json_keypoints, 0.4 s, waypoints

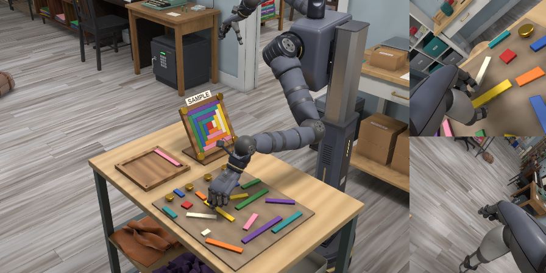R 438 54 341, 0 0 -100, 100 0 0, 96, tips 15 -12 123, 21 106 124, 4 106 125, -13 107 122, -28 104 102. L -38 730 38, 0 0 -100, -13 -99 0, 19, tips 15 -23 124, 15 -71 125, 7 -43 74, -10 -40 66, -21 -39 60. Base. Camera -774 1639 992, 57 -65 -51, -76 -65 -2
{"right": {"points": [437.9, 54.3, 460.8, 379.9, 54.2, 340.9, 495.9, 54.3, 340.8], "thumb": [14.9, -12.0, 123.1], "index": [21.1, 105.6, 124.2], "middle": [3.9, 106.3, 125.3], "ring": [-12.6, 106.7, 121.6], "little": [-28.2, 104.3, 102.2]}, "left": {"points": [-38.0, 730.7, 158.0, -40.1, 711.1, 38.0, -34.9, 749.4, 37.9], "thumb": [14.6, -23.3, 123.9], "index": [15.1, -70.5, 125.2], "middle": [6.6, -43.3, 73.8], "ring": [-9.6, -40.2, 65.7], "little": [-21.1, -39.2, 59.8]}, "base": [0.0, 0.0, 0.000]}

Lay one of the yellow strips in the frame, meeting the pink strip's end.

{"right": {"points": [437.7, 54.3, 461.0, 379.7, 54.3, 341.1, 495.7, 54.3, 341.0]}, "left": {"points": [-37.7, 730.8, 154.0, -39.9, 713.2, 34.0, -35.2, 747.3, 33.9], "thumb": [14.7, -26.3, 123.9], "index": [15.1, -67.0, 125.2], "middle": [6.6, -42.6, 72.4], "ring": [-9.7, -40.2, 65.5], "little": [-20.9, -39.3, 59.9]}, "base": [0.0, 0.0, -0.001]}
